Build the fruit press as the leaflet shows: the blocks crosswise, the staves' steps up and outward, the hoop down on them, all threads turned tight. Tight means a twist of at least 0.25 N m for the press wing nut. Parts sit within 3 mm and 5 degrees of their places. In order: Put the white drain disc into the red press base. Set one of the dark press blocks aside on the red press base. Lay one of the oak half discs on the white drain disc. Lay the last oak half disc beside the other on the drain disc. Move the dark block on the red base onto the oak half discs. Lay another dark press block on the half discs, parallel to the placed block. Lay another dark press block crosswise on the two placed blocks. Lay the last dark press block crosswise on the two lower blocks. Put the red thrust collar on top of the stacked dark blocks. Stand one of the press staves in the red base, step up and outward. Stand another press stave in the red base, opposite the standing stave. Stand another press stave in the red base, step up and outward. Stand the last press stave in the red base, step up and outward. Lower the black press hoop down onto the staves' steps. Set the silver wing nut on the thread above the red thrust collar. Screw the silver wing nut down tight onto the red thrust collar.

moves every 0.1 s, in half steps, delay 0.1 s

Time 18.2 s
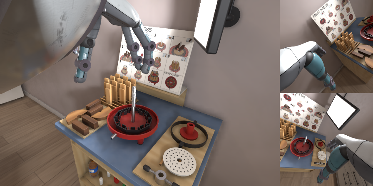C528 R489531331500600500582500558119t521486652i530630654m506630655e493520211 L400556456500600500418500443119t522514652i530370654m506370654e287569442

hold
B500499501
B502496502
B503492504
B505488506
B507485507
B508481509
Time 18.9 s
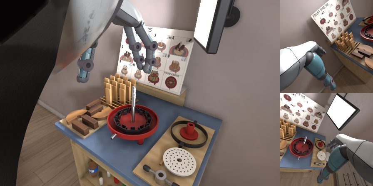C528 R491530331500600500581500559119t521486652i530630654m506630655e498520211 L401556455500600500419500442119t522514652i530370654m506370654e288569438

B510478511
B511474513
B512472514
B513469516
B515467517
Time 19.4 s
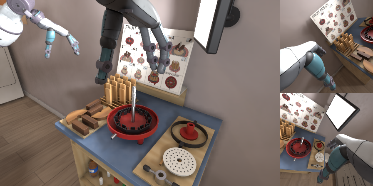C528 R502530331500600500578500563119t521486652i530630654m506630655e514520212 L405556450500600500422500437119t522514652i530370654m506370654e293569428

B515465518
B516464518
B516463518
B517462519
B517462519
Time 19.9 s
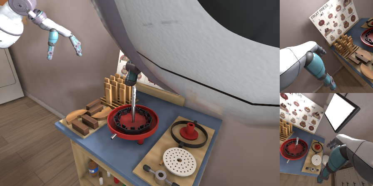C528 R516531332500600500573500568119t521486652i530630654m506630655e536520214 L412556443500600500427500432119t522514652i530370654m506370654e301569414

B517462519
B517462519
B516463519
B515465518
B515466517
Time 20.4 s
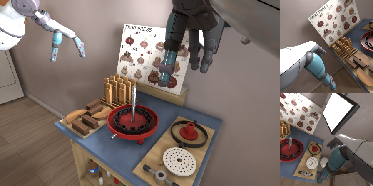C528 R531531334500600500568500573119t521486652i530630654m506630655e559520217 L418556438500600500432500427119t522514652i530370654m506370654e310569400

B514468516
B513470515
B512473514
B511476512
B509480510
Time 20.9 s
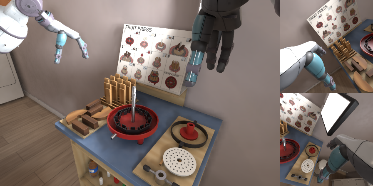C528 R542531336500600500564500577119t521486652i530630654m506630655e576520221 L424556434500600500436500423119t522514652i530370654m506370654e318569391

B507483509
B506486507
B504490505
B502494503
hold
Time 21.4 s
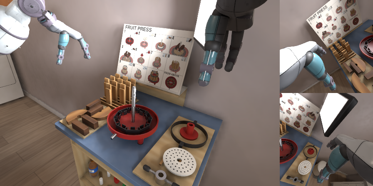C528 R546531337499600500562500579119t521486652i530630654m506630655e584520223 L426556432500600500438500422119t522514652i530370654m506370654e321569386

hold
hold
hold
hold
hold
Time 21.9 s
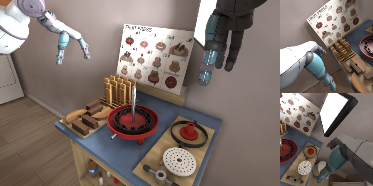C528 R546531337500600500562500579119t521486652i530630654m506630655e584520223 L426556432500600500438500422119t522514652i530370654m506370654e321569386

hold
L500502500
R500502500e500496497 Le494492495
Re500490494
Re500490494 Le490484491
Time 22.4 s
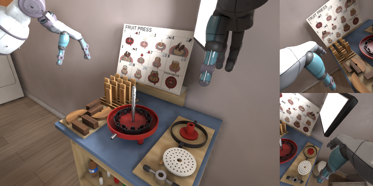C528 R546531337500600500562500579119t521486652i530630654m506630655e584519223 L426556432500600500438500422119t522514652i530370654m506370654e320567385

Re500490494 Le490484491
Re500488494 Le487482491
Re500486494 Le485478489
Re500484492 Le485476487
Re500480492 Le484472485
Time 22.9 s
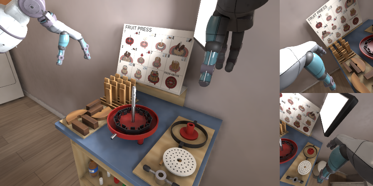C528 R546531337500600500562500579119t521486652i530630654m506630655e584515221 L426556432500600500438500422119t522514652i530370654m506370654e317562383

R500502500e500480492 L500502500e482470487
Re500482492 Le482468487
Re500480492 Le484468485
Re499476489 Le482462484
Re499476489 Le482460484
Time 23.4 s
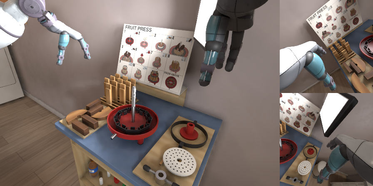C528 R546531337500600500562500579119t521486652i530630654m506630655e583509219 L426556432500600500438499422119t522514652i530370654m506370654e312553379

Re500476492 Le482460484
R500502500e498474490 Le482458484
Re498474490 Le484458485
Re498474490 Le485460487
Re498474490 L500502500e487462488
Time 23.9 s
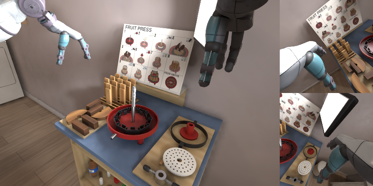C528 R546531337500600500562500579119t521486652i530630654m506630655e583502216 L426556432500600500438499422119t522514652i530370654m506370654e308542375

Re498476493 Le488466489
Re498478493 Le491468489
Re497474492 Le491462489
Re497472492 Le491460489
R500502500e497472492 Le492464490
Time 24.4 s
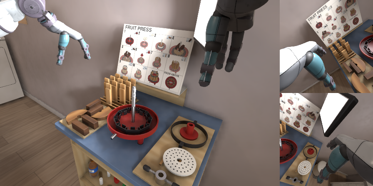C528 R546531337500600500562500579119t521486652i530630654m506630655e583495214 L426557432499600500438499422119t522514652i530370654m506370654e306533372

Re495472493 Le494468492
Re495476493 Le497472492
Re494470492 Le495468490
Re494466492 L501498501e495466490
Re493470493 L500500500e497470492
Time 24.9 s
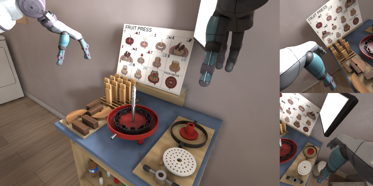C528 R546531337500600500562500579119t521486652i530630654m506630655e581487212 L426557432500600500438499422119t522514652i530370654m506370654e304524370

R500500500e493470493 Le498472490
R500498500e491466492 Le498472490
Re488466492 L500498500e499474489
R500500500e490472493 Le501480490
Re491476495 Le501482493
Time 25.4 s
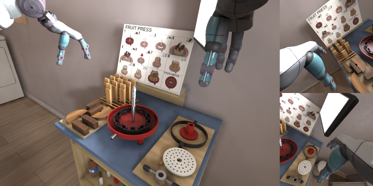C528 R546530337500600500562500579119t521486652i530630654m506630655e578478210 L426556432500600500438500422119t522514652i530370654m506370654e304517367

R500502500e494484495 L500502500e501490496
Re494486495 Le500490497
R500494500 L501492501
R499496499e497492497 L500494500e500494497
hold
